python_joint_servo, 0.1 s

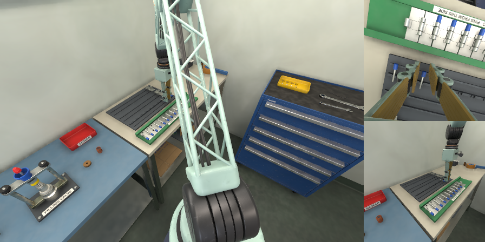R joints 41 47 95 0 39 -49, 655 -551 60, 0 0 -100, -15 99 0, 26. Torso joints 153. Camera 28 144 726, 42 -58 -70, -81 -58 0
arm.servo_j([0.721, 0.812, 1.650, -0.006, 0.679, -0.863])
arm.gripper.move(0.026)
torso.move(0.153)

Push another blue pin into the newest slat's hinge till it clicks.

arm.servo_j([0.714, 0.818, 1.639, 0.007, 0.681, -0.752])
